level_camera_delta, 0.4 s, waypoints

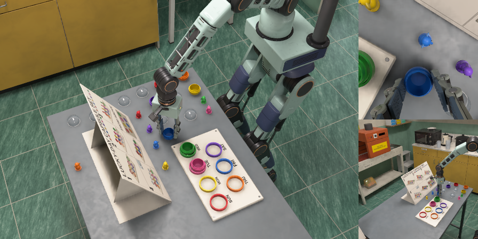R -44 1324 1004, 1 100 0, -94 1 33, 47. Base. Camera 2160, 0 78 62, 100 0 0

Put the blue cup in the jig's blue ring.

R500500500500500500490 B500500500
